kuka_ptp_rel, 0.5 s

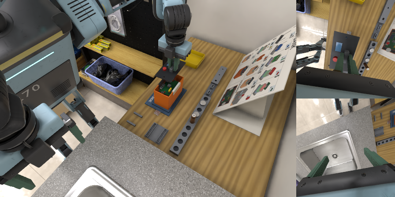R joints 137 26 -86 93 -67 103 -109, 461 -101 328, 0 0 -100, 0 100 0, 110. L joints -26 104 53 118 100 -89 -44, 400 399 169, 0 0 -100, 99 12 0, 13. Torso joints 441. Base. Camera 701 -58 692, -42 42 -80, 76 65 -6

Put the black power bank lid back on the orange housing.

L: PTP_REL {A1 -3.66, A2 6.45, A3 -1.25, A4 -0.76, A5 0.05, A6 6.37, A7 4.06}
L: GRIP(0.2)
